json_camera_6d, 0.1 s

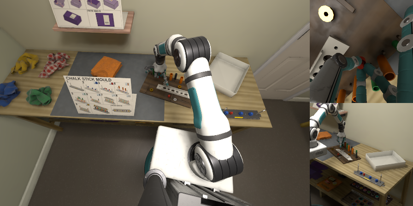R 34 -219 1003, 0 43 90, 60 -72 35, 8, tips 0 -13 146, 102 -33 139, 7 9 147, -7 9 147, -102 -33 139. Base. Head 12 64. Camera 894, 0 -44 -90
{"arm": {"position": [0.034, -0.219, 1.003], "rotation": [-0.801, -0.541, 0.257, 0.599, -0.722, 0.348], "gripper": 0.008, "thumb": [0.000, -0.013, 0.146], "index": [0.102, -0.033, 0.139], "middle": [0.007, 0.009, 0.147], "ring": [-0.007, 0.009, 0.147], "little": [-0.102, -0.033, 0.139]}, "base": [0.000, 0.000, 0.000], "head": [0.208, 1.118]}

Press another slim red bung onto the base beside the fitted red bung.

{"arm": {"position": [0.075, -0.212, 0.968], "rotation": [-0.822, -0.514, 0.245, 0.569, -0.741, 0.356], "gripper": 0.000, "thumb": [0.000, -0.005, 0.142], "index": [0.100, -0.033, 0.139], "middle": [0.002, 0.003, 0.142], "ring": [-0.002, 0.003, 0.143], "little": [-0.101, -0.033, 0.139]}, "base": [0.000, 0.000, 0.000], "head": [0.207, 1.118]}
